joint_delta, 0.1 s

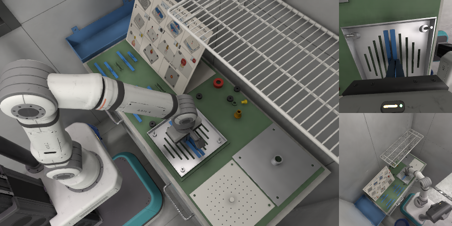R joints 25 12 121 0 48 -115, 438 -175 46, 0 0 -100, -100 0 0, 3. Torso joints 358. Base. Camera 261 -434 868, 21 41 -89, 80 -60 -9

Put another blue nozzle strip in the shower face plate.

R501506504500489499497
